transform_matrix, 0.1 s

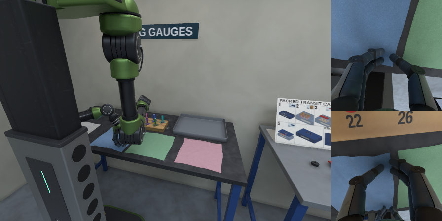R 427 -70 15, 0 -3 -100, 0 -100 3, 10, tips 0 -14 146, 12 13 146, -12 13 146. L 234 -58 16, 0 3 -100, 0 -100 -3, 10, tips 0 15 145, 12 -13 146, -12 -13 147. Base. Camera -465 -545 577, 89 26 -38, 28 -96 1
right matrix: 1.000 0.003 -0.001 0.427 0.003 -0.999 -0.032 -0.070 -0.001 0.032 -1.000 0.015; gripper: 0.010; thumb: 0.000 -0.014 0.146; index: 0.012 0.013 0.146; middle: -0.012 0.013 0.146
left matrix: 1.000 0.004 0.002 0.234 0.004 -0.999 0.033 -0.058 0.002 -0.033 -0.999 0.016; gripper: 0.010; thumb: 0.000 0.015 0.145; index: 0.012 -0.013 0.146; middle: -0.012 -0.013 0.147
base: 0.000 0.000 0.000

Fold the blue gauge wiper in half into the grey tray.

right matrix: 1.000 0.003 -0.001 0.427 0.003 -0.999 -0.032 -0.062 -0.001 0.032 -0.999 0.025; gripper: 0.041; thumb: 0.000 -0.030 0.146; index: 0.012 0.029 0.147; middle: -0.012 0.029 0.147
left matrix: 1.000 0.004 0.002 0.234 0.004 -0.999 0.033 -0.050 0.002 -0.033 -0.999 0.024; gripper: 0.041; thumb: 0.000 0.030 0.146; index: 0.012 -0.029 0.146; middle: -0.012 -0.029 0.147
